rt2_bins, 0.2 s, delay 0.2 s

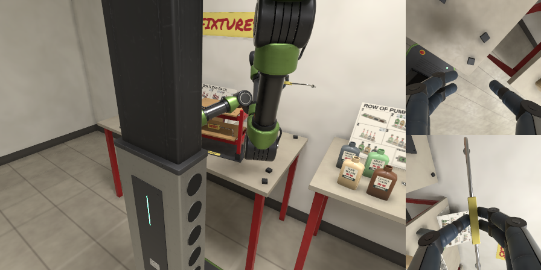R 569 -97 1219, 96 -15 -24, 25 5 97, 6, tips 0 -11 144, 12 12 146, -12 12 146. L 464 -74 950, 3 -21 -98, 58 -79 19, 51, tips 0 35 146, 12 -33 147, -12 -33 146. Base. Camera -512 -434 1477, 73 53 -44, 59 -81 1

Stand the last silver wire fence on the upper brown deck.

0 132 152 126 100 137 166 255 128 128 128 128 128 128 128 128 128 127 126 118 129 128 127 152 128 128 128 128 128 128 128 128 128 128 128 128
